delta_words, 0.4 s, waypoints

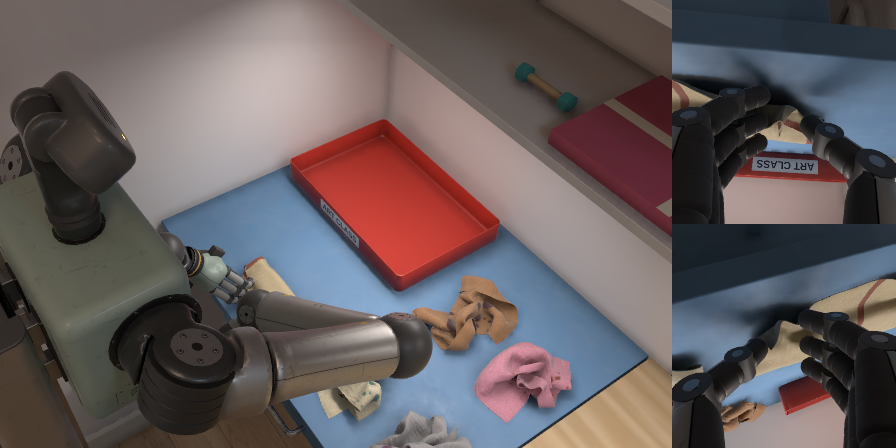R -105 1315 905, 29 80 53, -57 -31 76, 26, tips 0 -23 145, 23 20 147, 0 21 147, -23 21 147. L -212 1319 1073, 50 80 33, -56 1 83, 26, tips 0 23 145, 23 -20 147, 0 -21 146, -23 -21 146. Base. Camera 1349, 0 73 69, 100 -1 0

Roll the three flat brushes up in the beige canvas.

R left 1 up 18 near 2 tipnear 1 ccw 1 tipleft 2 open 1t500499500i500500500m500501500r500500500 L up 17 tipnear 2 tipleft 3 open 18t500510500i500487500m500490500r500489500 B500500500
